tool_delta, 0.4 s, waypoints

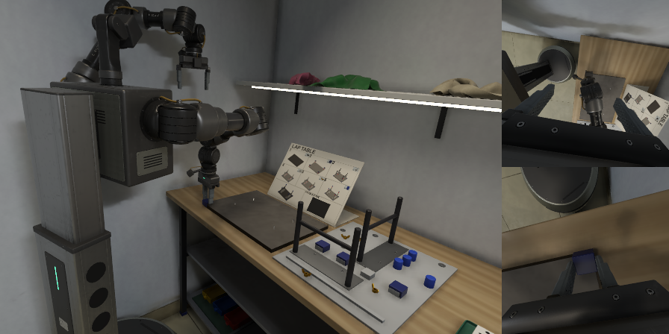R -163 537 1245, -1 100 0, -63 0 78, 37. L -242 45 1298, 0 100 0, 83 0 55, 110. Base. Camera 573, 2 29 96, 100 -6 0

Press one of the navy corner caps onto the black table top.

R498499510501500500491 L500500500 B500500500
